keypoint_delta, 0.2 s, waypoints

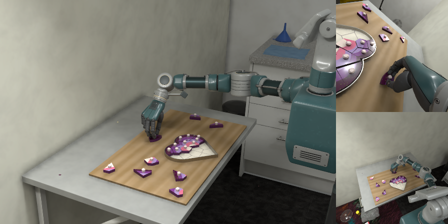R -40 813 1600, 0 100 0, -53 0 -85, 15, tips 15 32 124, 24 61 125, 6 62 126, -10 40 66, -22 39 60. Base. Camera 849, 1 41 91, 100 -2 0

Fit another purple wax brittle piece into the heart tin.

R500503499498500496503500504t500503500i500498500m500496500r500501500l501500500 B500500500
